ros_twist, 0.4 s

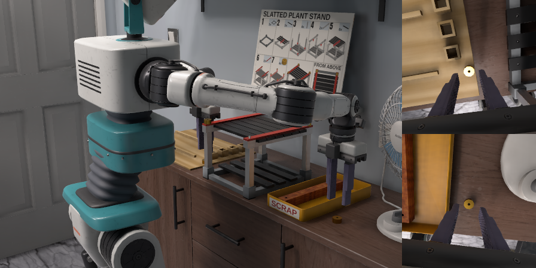R 478 -390 73, 0 0 -100, 6 -100 0, 42. L 423 219 68, 0 0 -100, 5 -100 0, 42. Base. Camera -528 -1361 642, 49 83 -27, 86 -51 -2

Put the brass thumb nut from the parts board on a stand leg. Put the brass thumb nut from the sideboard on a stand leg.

right_twist: {linear: {x: 0.001, y: 0.000, z: -0.029}, angular: {x: 0.00, y: 0.01, z: 0.00}}
right_gripper: {position: 0.042}
left_twist: {linear: {x: 0.000, y: 0.000, z: 0.000}, angular: {x: 0.00, y: 0.00, z: 0.00}}
left_gripper: {position: 0.042}
cmd_vel: {linear: {x: 0.000, y: 0.000}, angular: {z: 0.000}}
